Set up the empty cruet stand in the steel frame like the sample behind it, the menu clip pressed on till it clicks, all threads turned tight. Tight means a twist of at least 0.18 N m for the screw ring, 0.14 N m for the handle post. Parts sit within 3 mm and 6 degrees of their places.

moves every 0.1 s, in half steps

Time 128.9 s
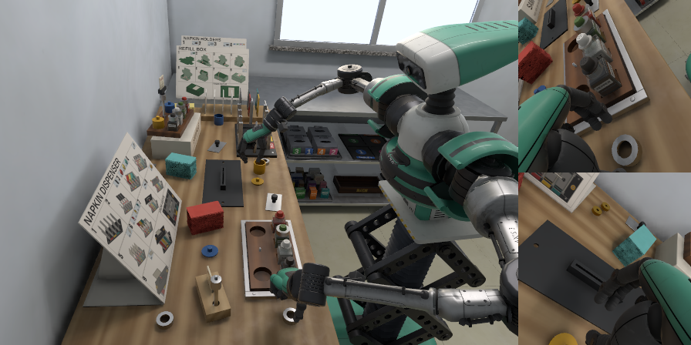C532 R503658522499600499400499492030t515524624i524569626m506569625r490540566l478539559e593596578 L532675378501600500524500403054t515487624i524419626m506419625r490460566l478461560e606596326

hold
hold
hold
hold
L502514502
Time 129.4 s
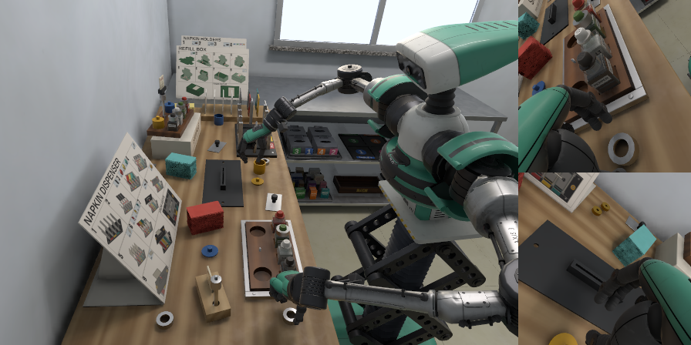C532 R503658522499600499400499492030t515524624i524569626m506569625r490540566l478539559e593596578 L532676378500600500526499403054t515487624i524419626m506419625r490460566l478461560e606597326

L504526501t500497500i500503500m500503500
L504534501t500495500i500505500m500505500
L500530500500500502500t500495500i500505500m500505500
L500520500t500496500i500506500m500505500
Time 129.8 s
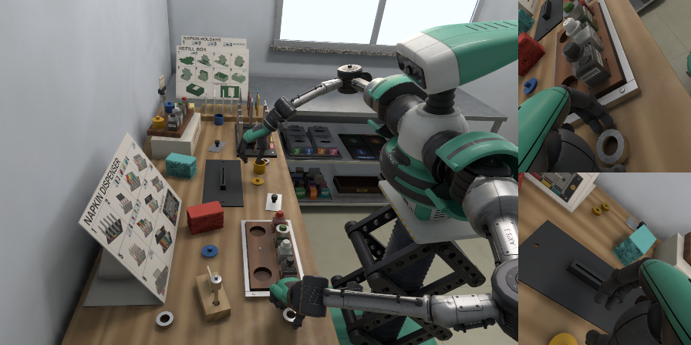C532 R503658522499600499400499492030t515524624i524569626m506569625r490540566l478539559e593596578 L532683378500600500525500403044t515483624i524424626m506424625r490460566l478461560e605598327

Lt500496500i500506500m500505500
Li500506500m500505500
Lt500496500i500506500m500505500
Lt500496500i500506500m500505500
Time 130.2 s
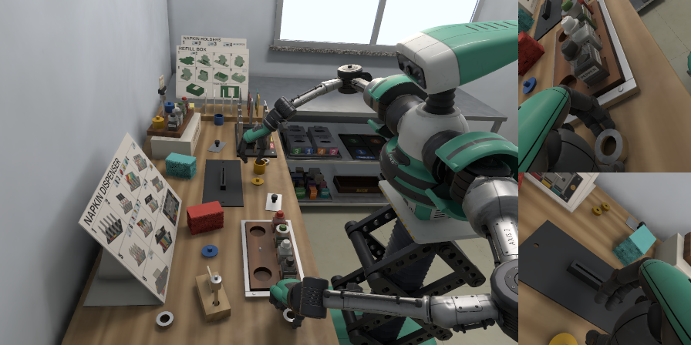C532 R503658522499600499400499492030t515524624i524569626m506569625r490540566l478539559e593596578 L532683378500600500525500403035t515480624i524430626m506429625r490460566l478461560e605598327

Lt500501500i500501500m500505500
Lt500497499i499503499m500501499
Lt501489498i499506498m500503498r500500498l501500498
Lt501481497i499509498m500506498r500500497
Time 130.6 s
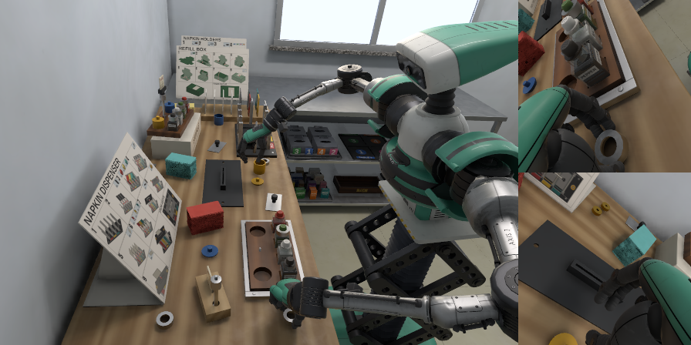C532 R503658522499600499400499492030t515524624i524569626m506569625r490540566l478539559e593596578 L532683378500600500525500403033t515479624i524432625m506432625r490460565l479461559e605598327

Lt501482497m500507498r500500497l501500497
L500498500500498500500i499510498m500508498r500500497
L500486500500490500500i498511497r500500497l501500498
L500470500500480500500t502483496m500508497r500500497l500500498
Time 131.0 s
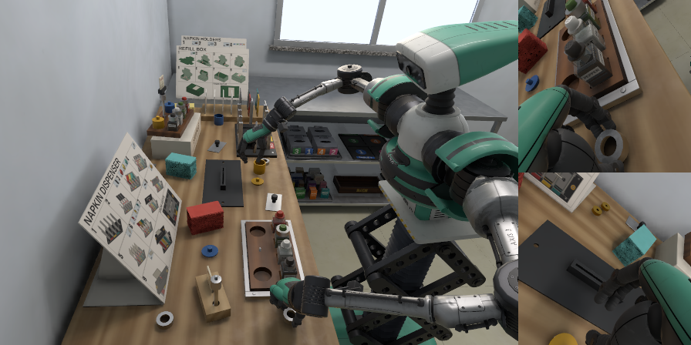C532 R503658522499600499400499492030t515524624i524569626m506569625r490540566l478539559e593596578 L532682378500600500528500404031t515478624i524432626m506432625r490460562l479460556e606598326

L500450500500460500500
L500436502500440500500r500499497l500500498
L501430504500430500500t502481495l500499498
L501434508500426500500r500499498l500499498
